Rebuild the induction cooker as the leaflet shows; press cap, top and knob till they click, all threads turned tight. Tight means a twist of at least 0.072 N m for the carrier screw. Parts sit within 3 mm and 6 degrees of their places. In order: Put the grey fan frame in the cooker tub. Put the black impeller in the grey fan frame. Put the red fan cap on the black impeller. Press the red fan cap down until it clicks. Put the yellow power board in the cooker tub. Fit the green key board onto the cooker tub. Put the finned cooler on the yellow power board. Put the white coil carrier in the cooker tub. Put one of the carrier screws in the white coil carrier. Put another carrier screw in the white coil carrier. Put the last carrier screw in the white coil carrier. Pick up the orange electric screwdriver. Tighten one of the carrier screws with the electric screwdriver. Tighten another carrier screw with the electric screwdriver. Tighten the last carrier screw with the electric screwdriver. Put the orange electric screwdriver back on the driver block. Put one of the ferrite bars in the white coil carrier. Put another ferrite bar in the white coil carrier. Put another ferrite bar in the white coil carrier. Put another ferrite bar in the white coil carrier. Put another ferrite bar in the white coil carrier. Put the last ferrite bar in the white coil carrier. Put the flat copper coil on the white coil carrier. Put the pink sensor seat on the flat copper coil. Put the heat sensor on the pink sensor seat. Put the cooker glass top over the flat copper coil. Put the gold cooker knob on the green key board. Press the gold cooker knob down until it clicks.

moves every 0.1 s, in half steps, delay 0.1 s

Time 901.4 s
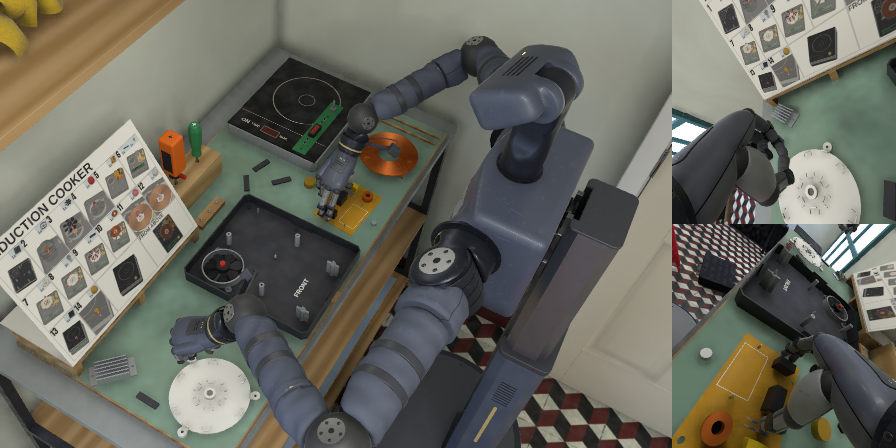C552 R531848540500600500444500417085t515496624i523598626m507597626r490540566l478539559e609773594 L461821421500600500598500482000t518461606i519449607m507456568r490459561l478459555e523751349

hold
Rt500504500i500497500m500496500
Rt500504500i500497500m500496500 Li500502499
Rt500499500i500497500m500496500
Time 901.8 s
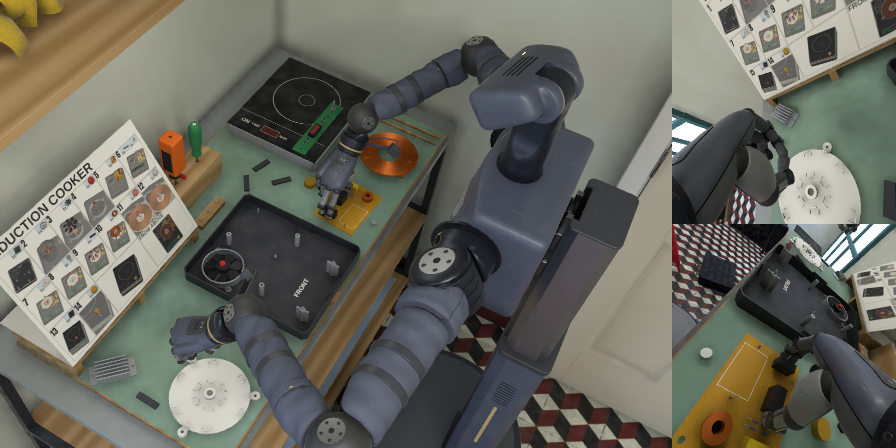C552 R531847540500600500444500417076t515501624i523593626m507592626r490540566l478539559e609773594 L461821421500600500598500482000t518461606i519449607m507456568r490459561l478459555e523751349

Ri500497500m500500499
Rt500499500i500496500
hold
Rt500505500i500499500m500497500
Rt501517500i500494500m499492499r500500498l501500499
Rt501527499i499488500m499487499r500500497l501500497
Rt501529498i499486499m500486498r500500497
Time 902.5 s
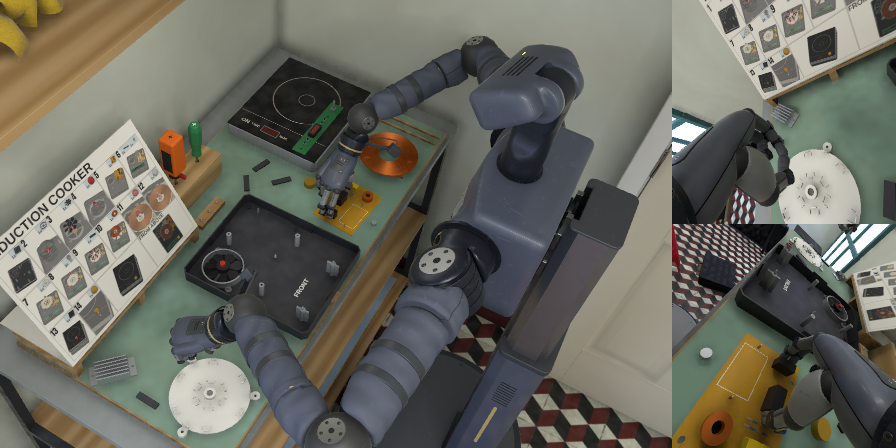C552 R531847540500600500444500417071t515503624i523589626m506589625r490540565l479539558e609773594 L461821421500600500598500482000t518461606i519449607m507456568r490459561l478459555e523751349

Rt502530497i499484499m500484498r500500497l501500497
Rr500500497
Rr500500497l500501498
Rt501530497r500500497l500500498
R500496500
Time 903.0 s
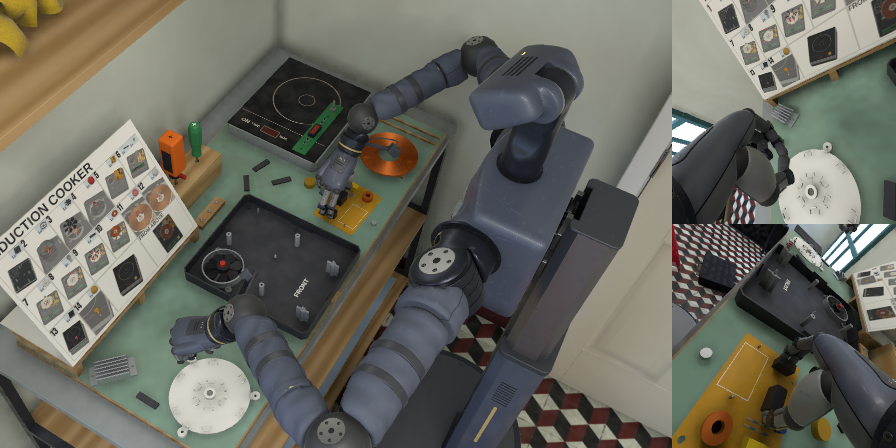C552 R531847540500600500444500417069t515504624i523588625m507588625r490540561l479539555e609773594 L461821421500600500598500482000t518461606i519449607m507456568r490459561l478459555e523751349

R500476500r500501497l500501498
R498452500500502502500
R488434497500510502500
R477430493500522500500
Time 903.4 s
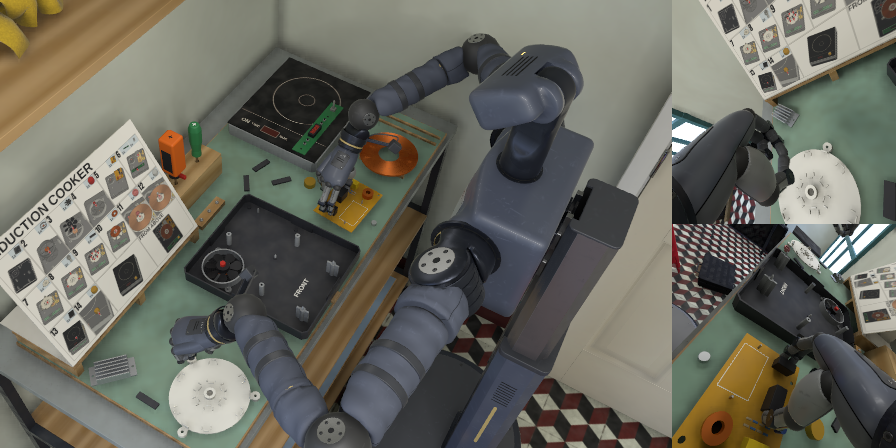C552 R531844540500600500444500417069t515504624i523588625m507588625r490541558l479540552e610771595 L460821421500600500598500482000t518461606i519449607m507456568r490459561l478459555e523751349

R453450486500542498500r500501499l500501499
R434478480500558498500
R424494475500566498500
R422498475500568500500r499501499
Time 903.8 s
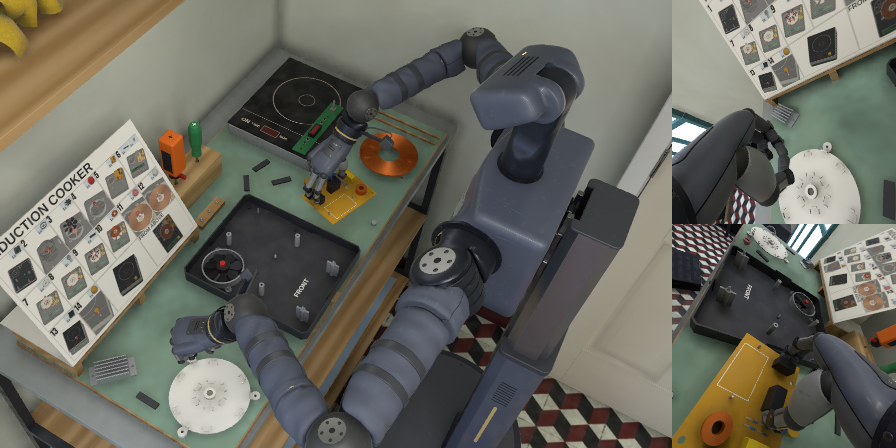C552 R522833538500600500423500436069t515504624i523588625m507588625r490542557l478541551e606768595 L461821421500600500598500482000t518461606i519449607m507456568r490459561l478459555e523751349

R422498475500568502500
R424500477502568502500e428536461
R424498477502568500500e421534453
R424500477502568500500e416532444
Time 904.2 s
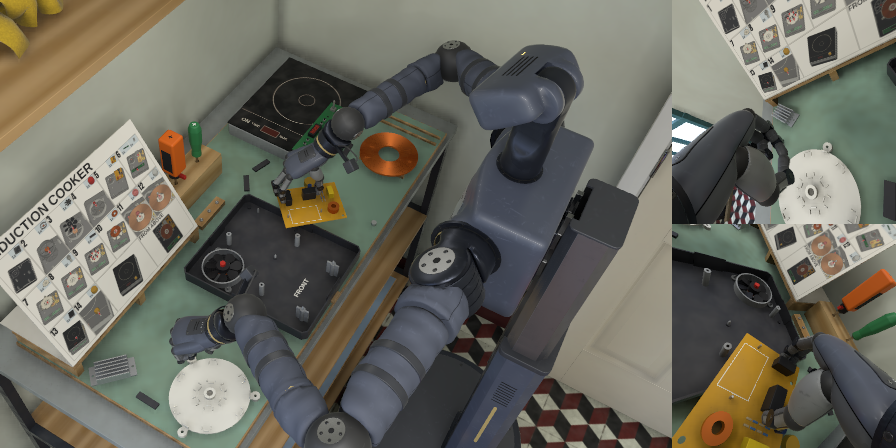C552 R506832532500600500402500480069t515504624i523588625m507588625r490543556l478542551e592774588 L461821421500600500598500482000t518461606i519449607m507456568r490459561l478459555e523751349

R424502475502568500500
R426502475502566500500
R440514479500554500500
R457530485500540500500
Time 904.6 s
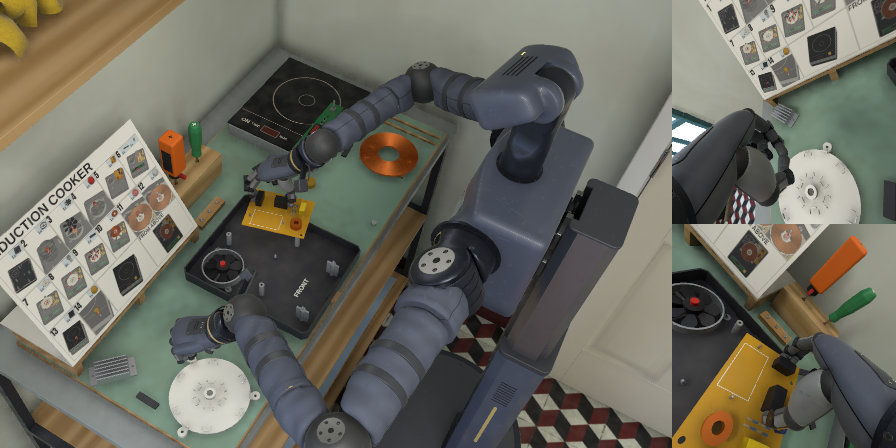C552 R490832527500600500404500529069t515504624i523588625m507588625r489543556l478542551e574781575 L460821421500600500598500482000t518461606i519449607m507456568r490459561l478459555e523751349

R479540493502522500500
R492538497502510500500
R500524500
R500506500
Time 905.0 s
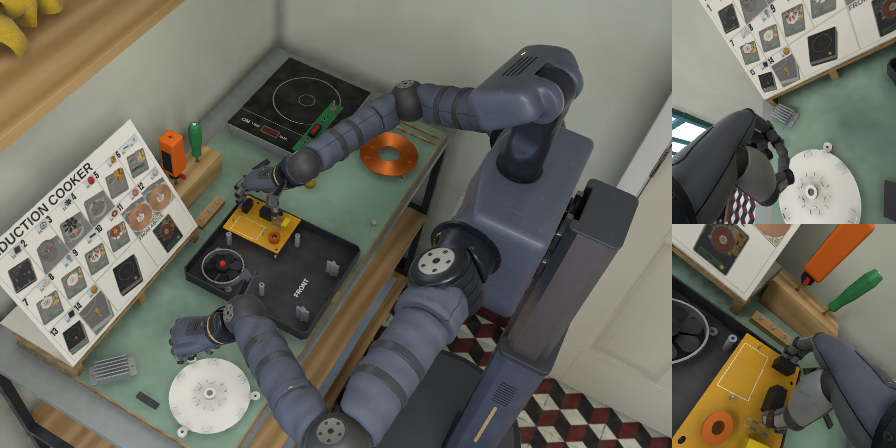C552 R484840525500600500412500547069t515504624i523588625m507588625r489543556l478542551e568786566 L460821421500600500598500482000t518461606i519449607m507456568r490459561l478459555e523751349

hold
hold
R502502500498500500500
R502506500496500502500
R504510502496502502500
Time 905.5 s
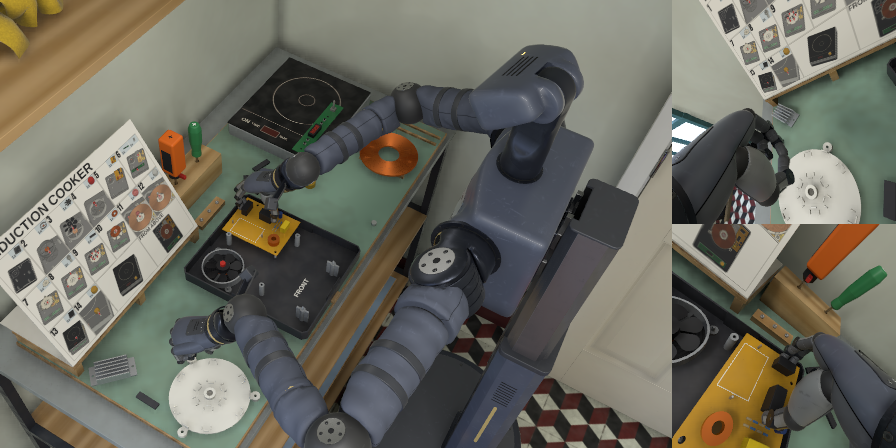C552 R484841525500600500412500547069t515504624i523588625m507588625r489543556l478542551e568786566 L460821421500600500598500482000t518461606i519449607m507456568r490459561l478459555e523751349

R502510500
R500510500e498498500
R500510500
R500510502
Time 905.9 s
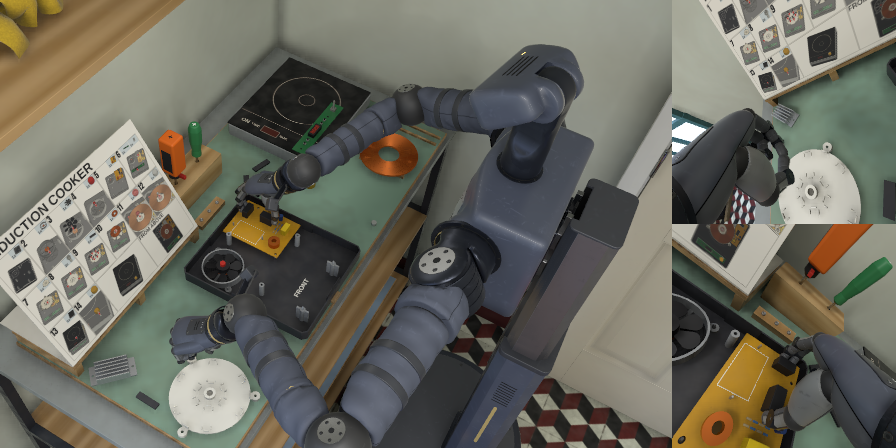C552 R484843525499600498412500548069t515504624i523588625m507588625r489543556l478542551e569787566 L461821421500600500598500482000t518461606i519449607m507456568r490459561l478459555e523751349

R502510500
R500510498
R500506500
hold
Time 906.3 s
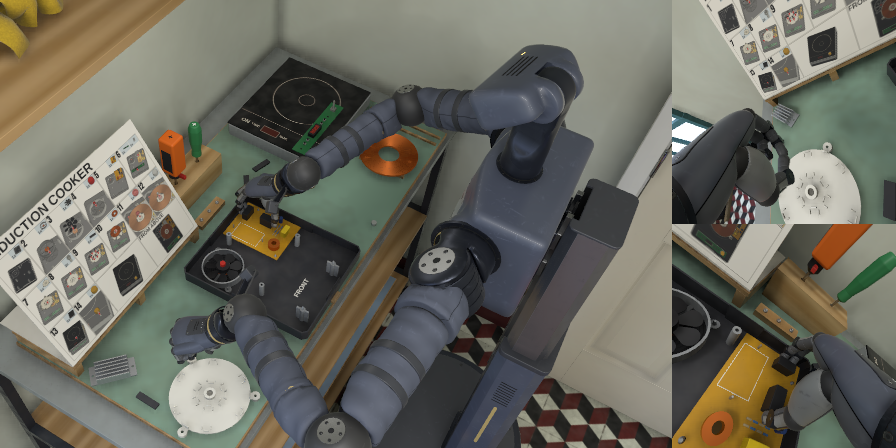C552 R484846525499600498412500548069t515504624i523588625m507588625r489543556l478542551e569788565 L461821421500600500598500482000t518461606i519449607m507456568r490459561l478459555e523751349

R502502500
hold
Rt502527498i499486500m500486499
Rt501512500i500494500m500494500
Rt500499500i500501500m500501500
Rt500498500i500502500m500501500
Rt500497500i500503500m500503500
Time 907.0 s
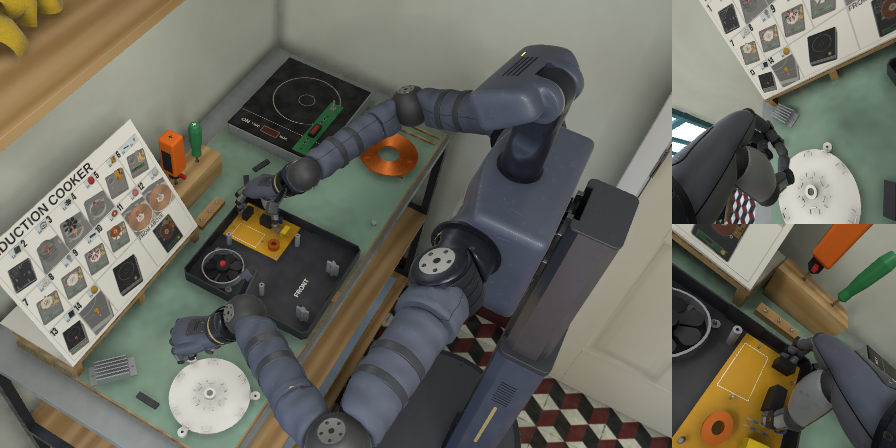C552 R484846525499600498412500548073t515502624i524590625m507590625r489543556l478542551e569788565 L461821421500600500598500482000t518461606i519449607m507456568r490459561l478459555e523751349

R500502500t500497500i500503500m500503500
Rt500495500i500506500m500507500r500498502l500499501
Rm500508500r500498506l501498505
Rt500498500m499508500r500500505l500499504
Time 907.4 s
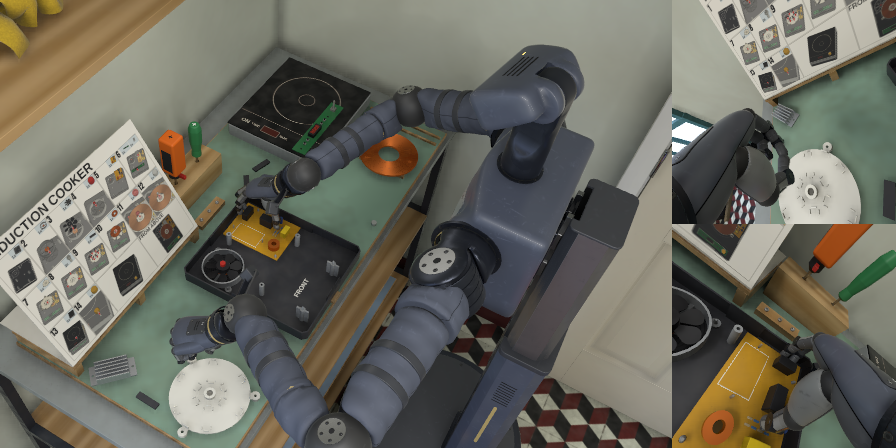C552 R484846525499600498412500548080t515498624i524594625m507592625r490542557l478541551e569788565 L461821421500600500598500482000t518461606i519449607m507456568r490459561l478459555e523751349

Ri500501500m499507500r500500503l500499503
Rm499506500r500500502l500500502
R500484504r500500502
R499462506r500500502l501500502
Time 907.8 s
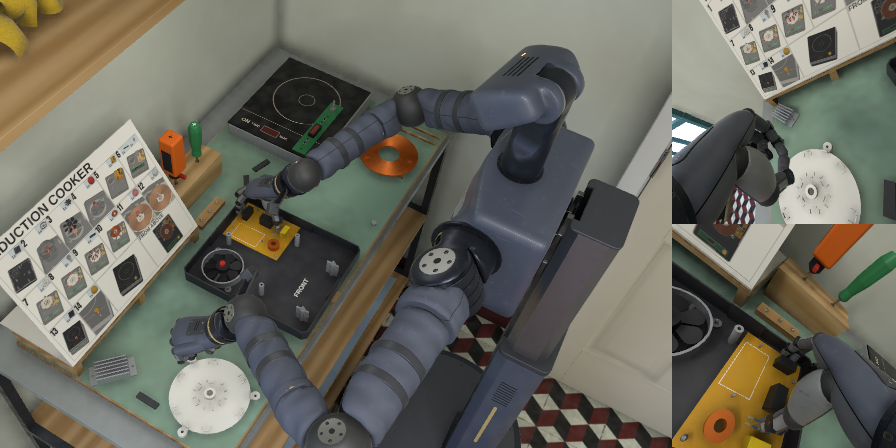C552 R484846525499600498412500548086t515496624i524597625m506598626r490541562l478540556e569788565 L461821421500600500598500482000t518461606i519449607m507456568r490459561l478459555e523751349

R504446515r500500502
R513440526t500502500i500498500m501500500r500499503l501499503
R523452547t500510500i500490500m501490500e525470543
R531468566t500512500i500488500m500488500
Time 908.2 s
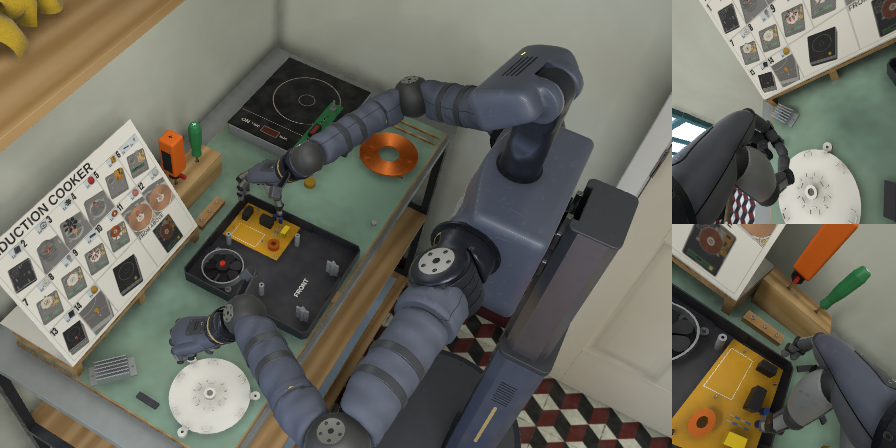C552 R486835529499600498412500548085t515497624i524596625m506601625r490540565l479539559e570785569 L460821421500600500598500482000t518461606i519449607m507456568r490459561l478459555e523751349

R535486577500500498500t500511500i500488500m500488500
R537494579t500512500i500488500m500488500
R539498579t500511500i500488500m500488500
R539498577t500510500i500488500m500488500e560484541
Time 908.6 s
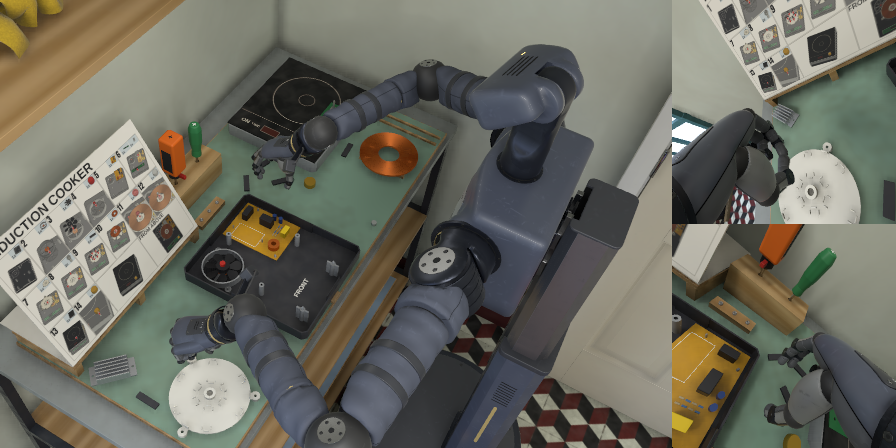C552 R493832546500600498412501548053t515513625i524579626m506584625r490540566l479539560e580781580 L461821422500600500598500482000t518461606i519449607m507456568r490459561l478459555e523751349

R537498577t500509500i500490500m500488500e560478539
R537498579502500500500t500509500i500495500m500488500
R537498579t500502499i500497499m500498499
R539498579t500499500i500499500m500499500
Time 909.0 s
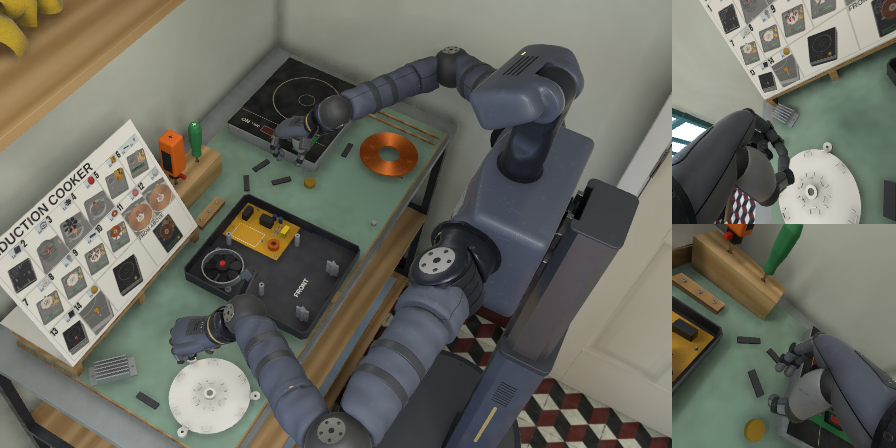C552 R501831562500600499412500548029t515524625i524568625m506569626r490540566l479539560e593777588 L461821421500600500598500482000t518461606i519449607m507456568r490459561l478459555e523750349

R539498579t500502500i500499500m500498500
R539498579t501513497i499494499m500492498r500500498l500501498
R537498579t500501500i500499500m500499500r500500499l500500499e552476518
R537498579t500503500i500499500m500499500e549474516
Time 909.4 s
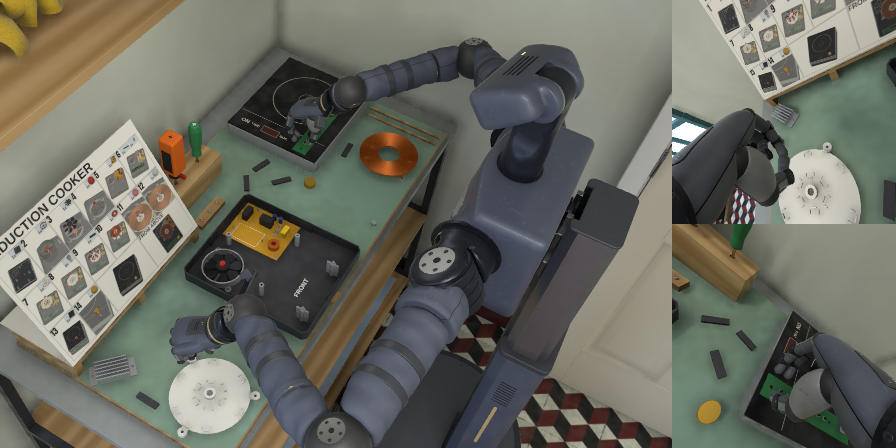C552 R509831577500600499412500548023t515528624i523565625m506566625r490540566l479539559e606774593 L461821421500600500598500482000t518461606i519449607m507456568r490459561l478459555e523750349

R536502575t501509498i500496499m500496499r500501498l500500499
R532508568502500498500t500499500i500502500m500500501r500500501l500500501
R522518549t500496501m500502501
R511526523m500503501
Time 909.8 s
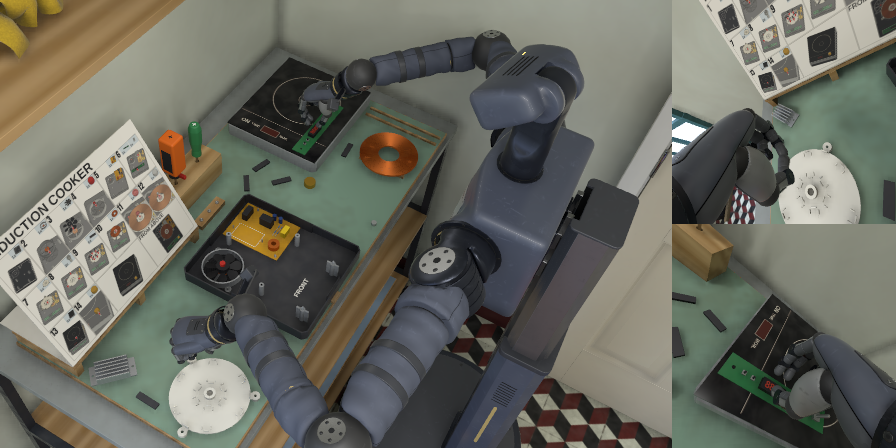C552 R517832595500600500412500548017t515532623i523564625m506565625r490540565l478539559e616769596 L461821421500600500598500482000t518461606i519449607m507456568r490459561l478459555e523751349

R503522506t500497501
R500510502
R500502500
hold
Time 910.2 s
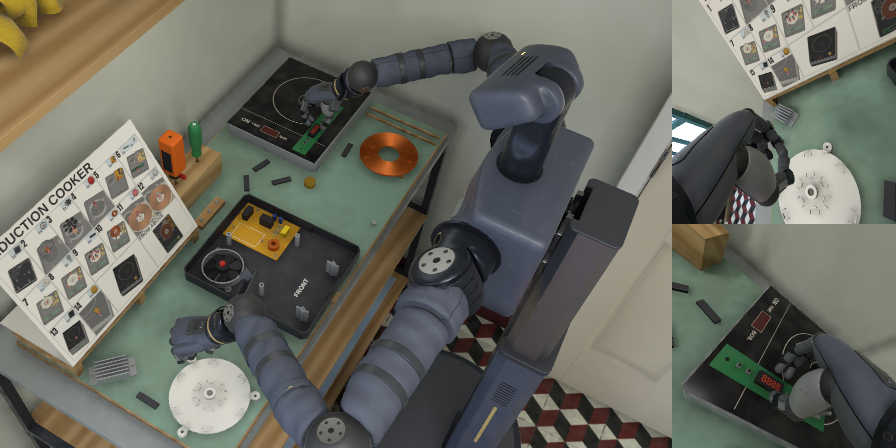C552 R517836596500600500412500548024t515527624i523566625m506566625r490540566l478539560e617770596 L461821421500600500598500482000t518461606i519449607m507456568r490459561l478459555e523751349

hold
R500506500
R500514500500502502500
R500518498
R500516498
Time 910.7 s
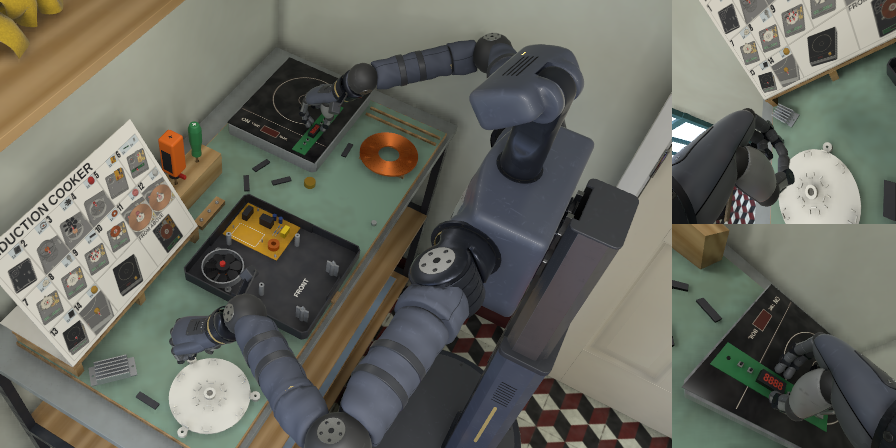C552 R517837596500600500413500549024t515527624i523566625m506566625r490540566l478539560e617771595 L461821421500600500598500482000t518461606i519449607m507456568r490459561l478459555e523751349

R500510500
hold
hold
Rt500502500m500498500
Rt500506500i500496500m500495500
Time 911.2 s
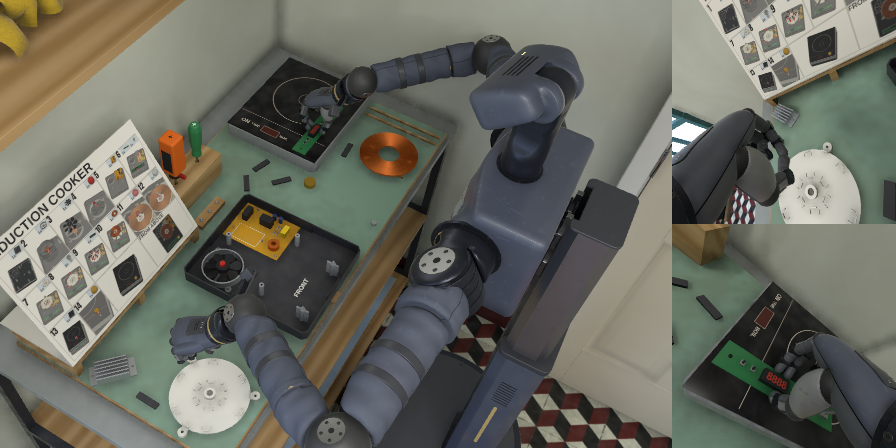C552 R517839596500600500413500549024t515527624i523566625m506566625r490540566l478539560e617772595 L461821421500600500598500482000t518461606i519449607m507456568r490459561l478459555e523751349

Rm500495500
Rt500505500i500496500m500495500
Rt500499500i500496500m500499500
Ri500496500
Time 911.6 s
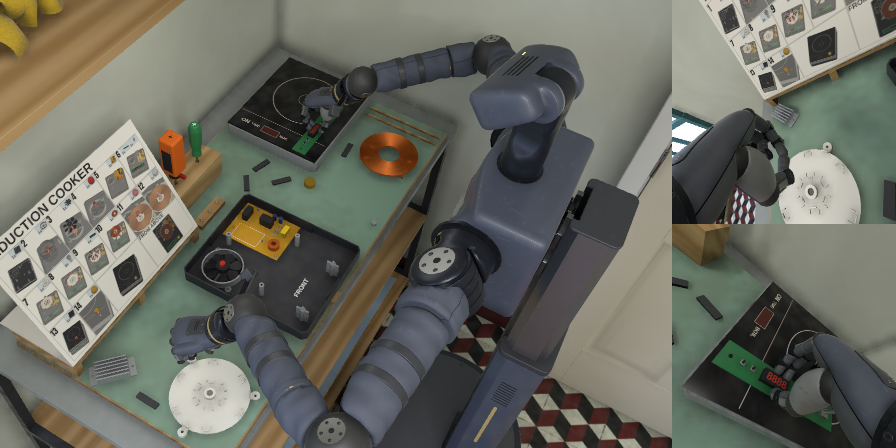C552 R517839596500600500413500549015t515531625i524563625m506562626r490540566l478539560e617772595 L461821421500600500598500482000t518461606i519449607m507456568r490459561l478459555e523751349

R502502500t500504499i500500499m500498499
Rt501514497i499498499m500494498r500500498l501501498
Rt502521493i499495498m499491496r500500497
Rt502521492i499492497m499489495l501501497
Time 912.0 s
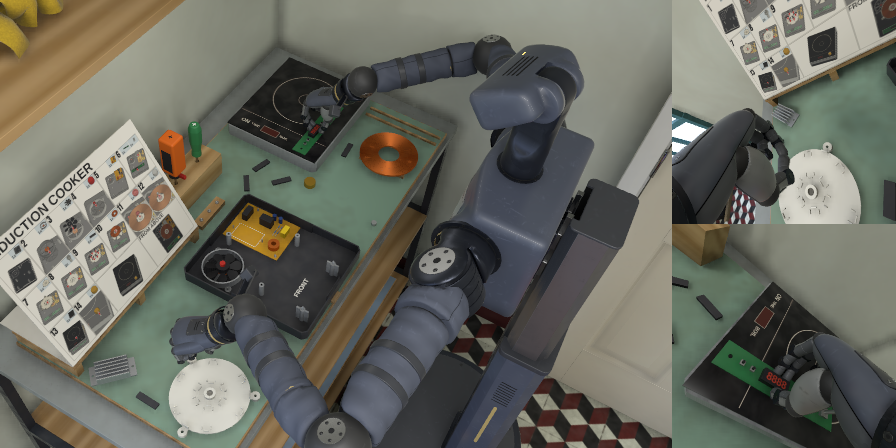C552 R518839596500600500413500549014t515533625i523562625m507562626r490540565l479539559e617772595 L461821421500600500598500482000t518461606i519449607m507456568r490459561l478459555e523751349

Rt502520493i499491497r500500497
Rt502519493r500500497l501500498
Rr500500497l500500498
Rr500500497l500500498
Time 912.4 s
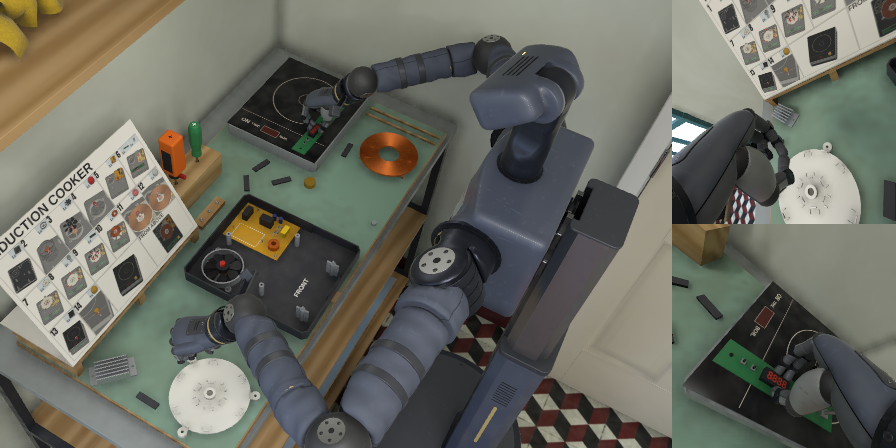C552 R518839596500600500413500549012t515534624i524562625m506561625r490540561l479540556e617772595 L461821421500600500598500482000t518461606i519449607m507456568r490459561l478459555e523751349

hold
Rt501519493r500501497l500501498
R498484496
R499462488
R501454460r500501499l500501498
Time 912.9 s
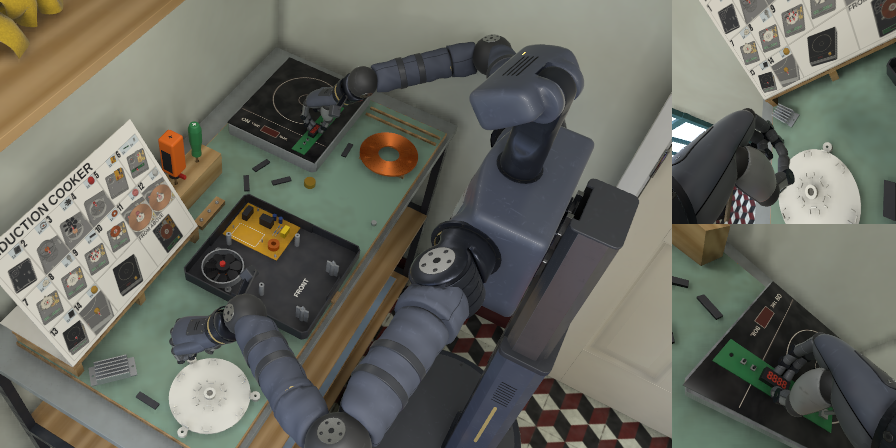C552 R518839596500600500413500549012t515534624i524562625m506561625r490541558l478541553e617772595 L461821421500600500598500482000t518461606i519449607m507456568r490459561l478459555e523751349

R503464424e490494501
R502480400e480502498
R501490389r500501499
R501496387
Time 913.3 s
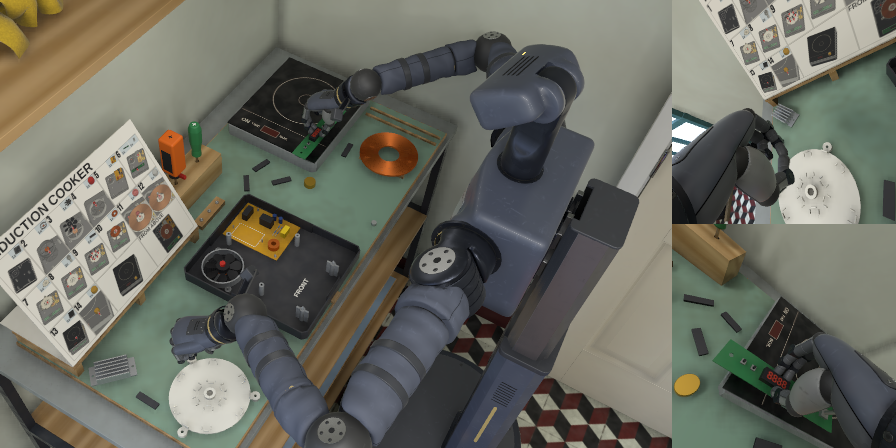C552 R518831585499600500413499549012t515534624i524562625m506561625r490542557l478542551e616771595 L461821421500600500598500482000t518461606i519449607m507456568r490459561l478459555e523751349

R503500388
R503498390500498498500
R503498390e442526479
R503498388e435526474
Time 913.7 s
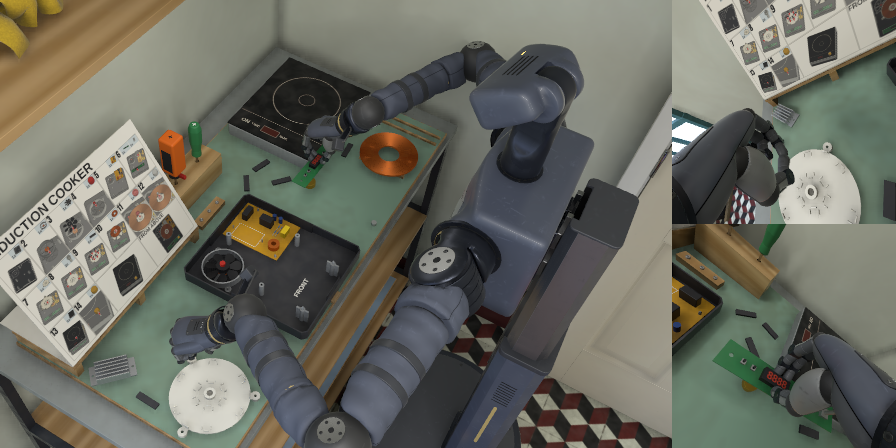C552 R519830558500600500413500549012t515534624i524562625m506561625r490542556l478542551e607776592 L461821421500600500598500482000t518461606i519449607m507456568r490459561l478459555e523750349

R503498388498498500500e433530468
R503498388e430534460
R503498390e425534449
R503498388e424534441
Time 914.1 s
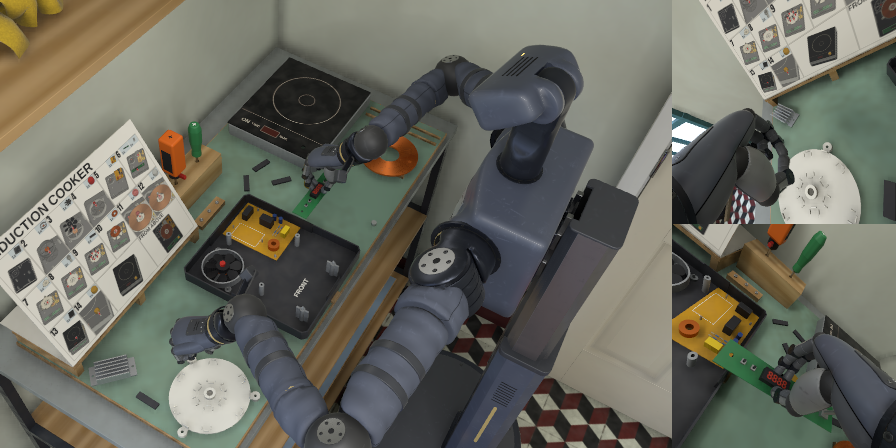C552 R519830537500600500412500548012t515534624i524562625m506561625r490542556l478542551e593783585 L461821421500600500598500482000t518461606i519449607m507456568r490459561l478459555e523751349

R503498388500498500500e423534433
R503498388e426532427
R503498390e429530419
R501498389e434526412
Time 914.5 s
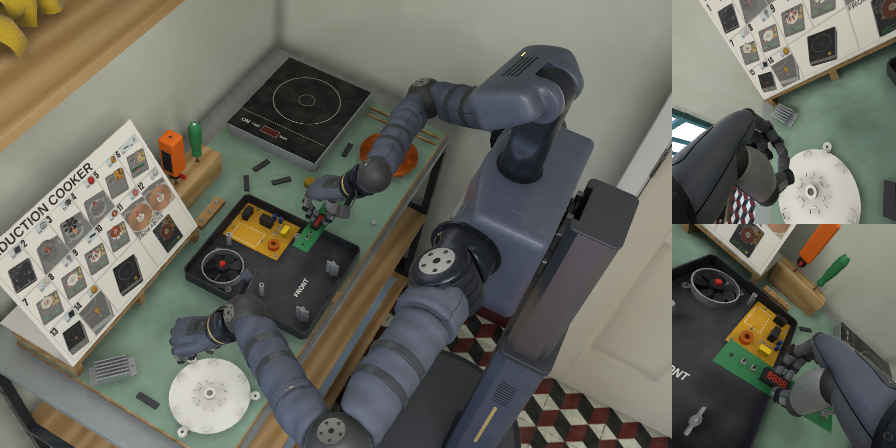C552 R520830513500600500412500547012t515534624i524562625m506561625r490542556l478542551e577790572 L461821421500600500598500482000t518461606i519449607m507456568r490459561l478459555e523751349

R503498388500498498500e438522406
R502500394e447518405
R503504402e458516411
R502514428
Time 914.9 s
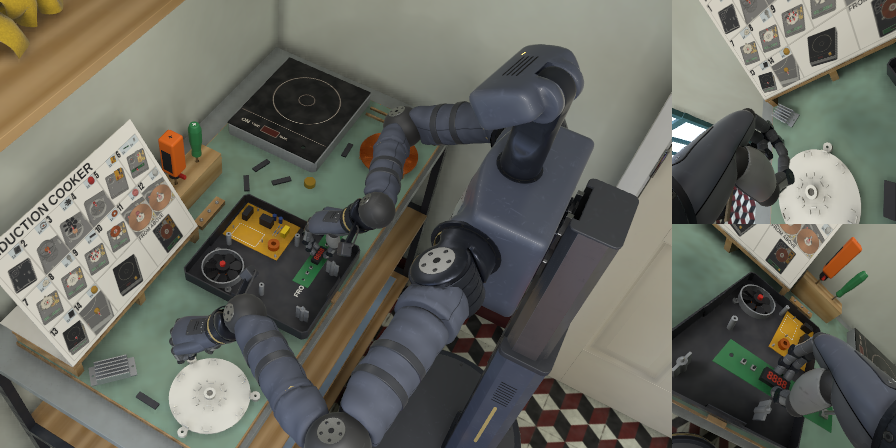C552 R521829487500600500411501546012t515534624i524562625m506561625r490542556l478542551e564795552 L461821421500600500598500482000t518461606i519449607m507456568r490459561l478459555e523751349

R502526462
R501526488
hold
R500502502500498502500
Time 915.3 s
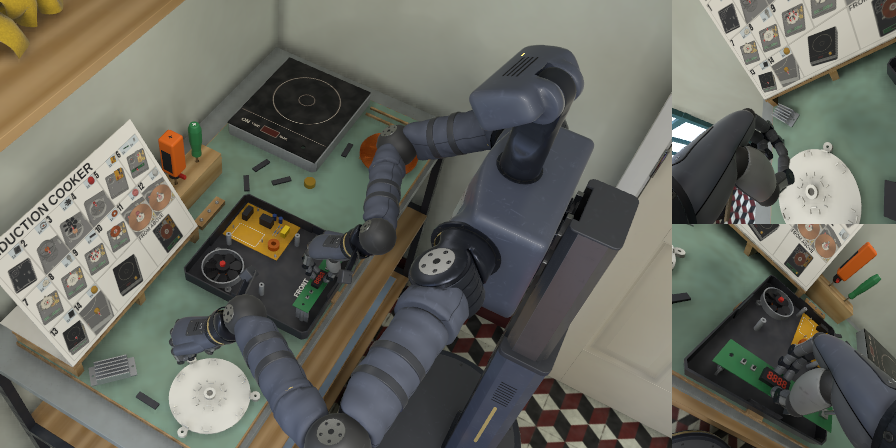C552 R521833476501600500411501546012t515534624i524562625m506561625r490542556l478542551e562798542 L460821421500600500598500482000t518461606i519449607m507456568r490459561l478459555e523751349

R500500500
R500500500500500500500
hold
R500502500
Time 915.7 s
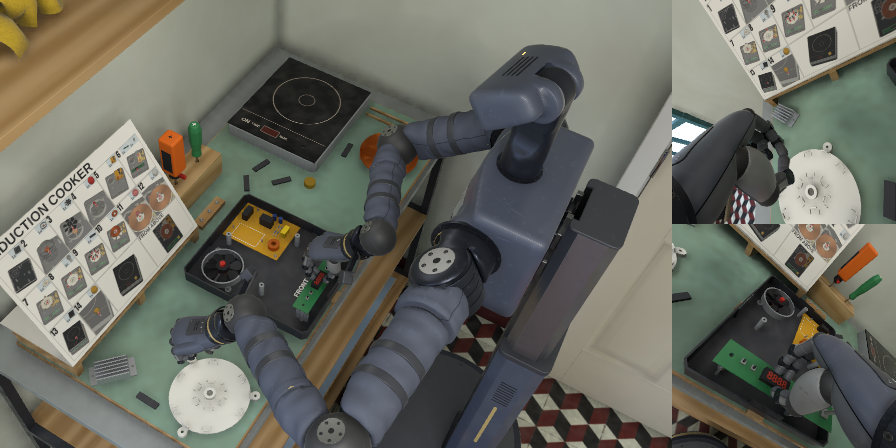C552 R521834476500600500411500546012t515534624i524562625m506561625r490542556l478542551e562798543 L461821421500600500598500482000t518461606i519449607m507456568r490459561l478459555e523751349

R500506500
R500510500
R500512500
R500512500
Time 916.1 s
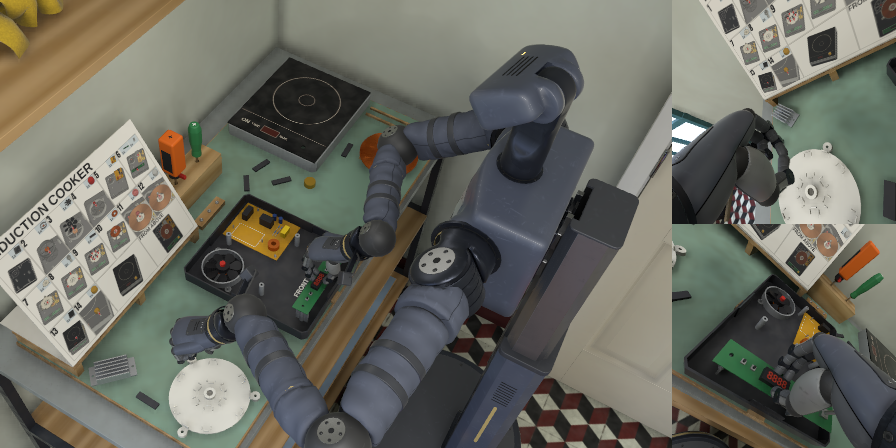C552 R521835476500600500411500546012t515534624i524562625m506561625r490542556l478542551e562798543 L461821421500600500598500482000t518461606i519449607m507456568r490459561l478459555e523751349

R500510502
R500510502
R500510500
hold
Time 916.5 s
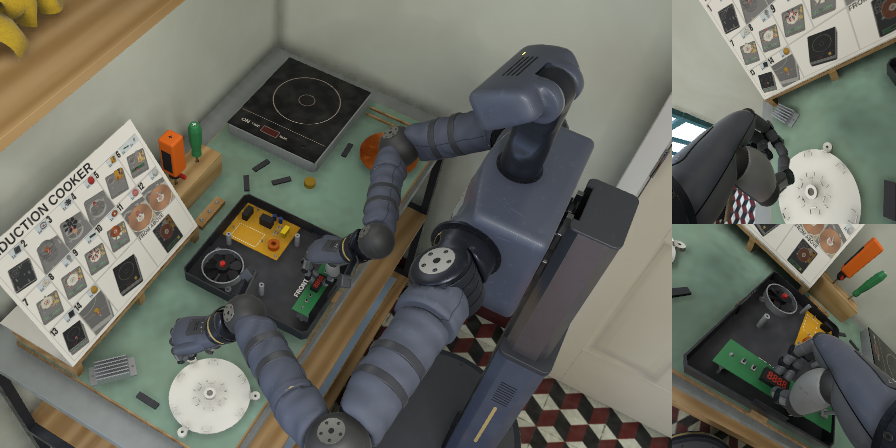C552 R521837477500600500411500546012t515534624i524562625m506561625r490542556l478542551e563799543 L461821421500600500598500482000t518461606i519449607m507456568r490459561l478459555e523751349

hold
R500500500t500518494m500488495r499501500
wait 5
Lt500499501i500501501
Lt500507508i498489512m499502510
Lt497525518i498470519m498493535r500500502l501501501
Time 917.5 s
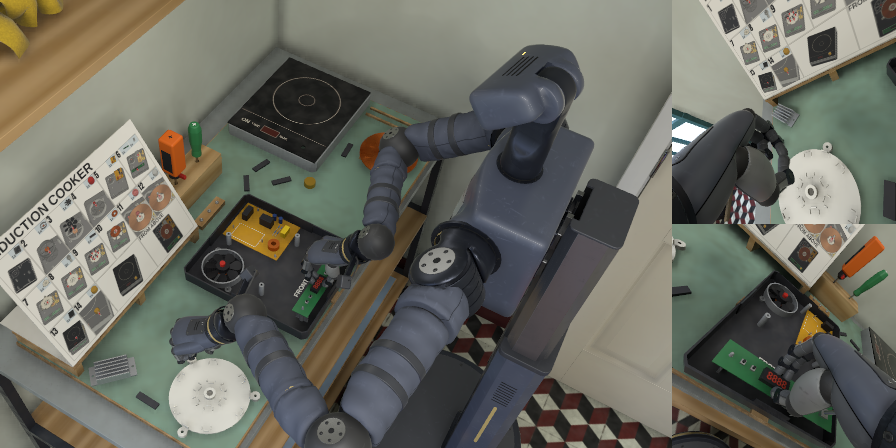C552 R521838476500600500411500546012t515533624i524561625m507561625r489543556l478542551e563799543 L461821421500600500598500482000t518461606i519449607m507456568r490459561l478459555e523751349

Lt499539517i501455515m497465553r500501503l501501502
Lt498538508i505462504m500444542r500502503l501502503
Lt500525500m502452519r500501503l500501503
Lt499513498i504491498
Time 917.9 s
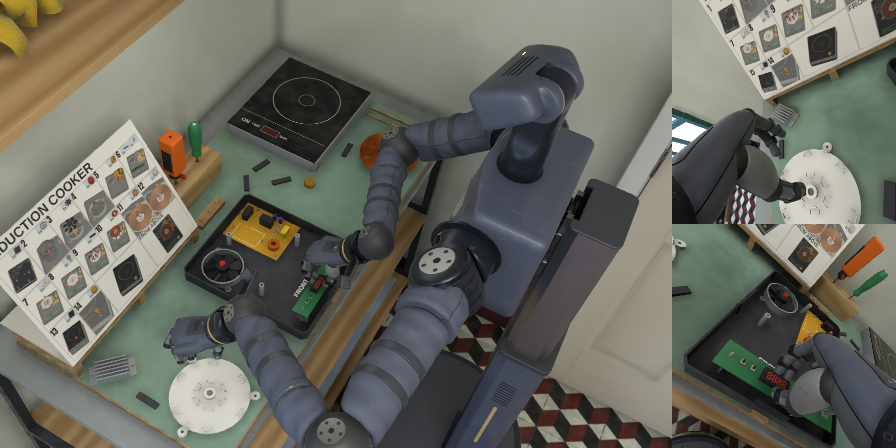C552 R521838476500600500411500546012t515533624i524561625m507561625r489543556l478542551e563799543 L461821421500600500598500482069t516498626i519403627m504425623r490460563l479461557e523751349

Lt500507498m501486500
Lr500500501l500500501
hold
hold
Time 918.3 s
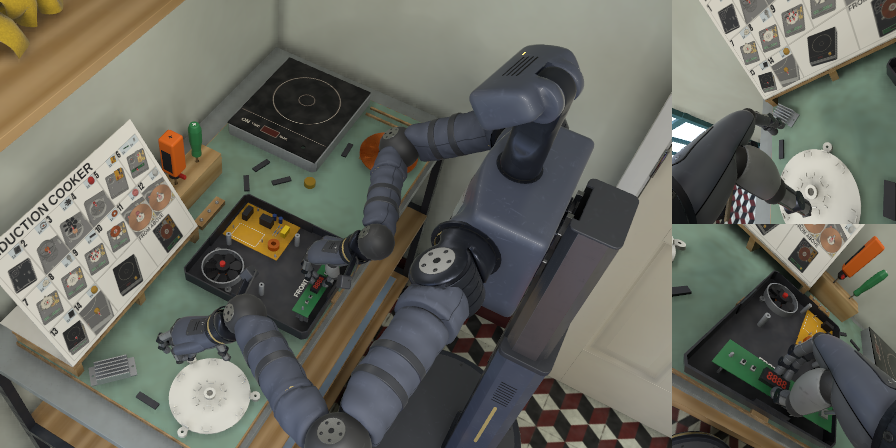C552 R521838476500600500411500546012t515533624i524561625m507561625r489543556l478542551e563799543 L461821421500600500598500482096t515512623i523395624m506395626r490460565l479461559e523751349

hold
hold
Rt500511497i499495499m499494498 L480504502500494500500t500490502i500509502m500507500
Rt500501500i500499500m500499500 L455510503500486500500m500512500
Rt500499500i500501500m500501500 L431518506500478500500t500491501i500507501
